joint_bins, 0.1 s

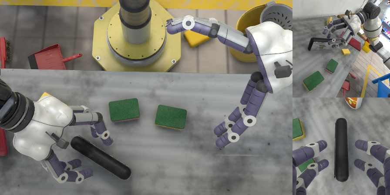R joints 81 10 -52 83 -98 89 -97, 763 122 127, 12 57 -81, 97 -26 -4, 72, tips 29 -49 235, 29 49 234, -29 49 235, -29 -49 235. L joints 80 91 -48 130 -52 46 -75, 556 336 308, 52 -78 -35, -61 -63 49, 202, tips 29 147 211, 29 -148 215, -29 -148 215, -29 147 215. Torso joints 466. Camera 773 285 1006, -22 -6 -97, -28 96 0

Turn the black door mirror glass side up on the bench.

126 125 128 126 125 128 127 67 128 129 128 128 127 128 128 127 128 128 130 128 128 128 128 128 128 128 128 255 128 128 128 128 128 128 128 128 128 128 128 128 128
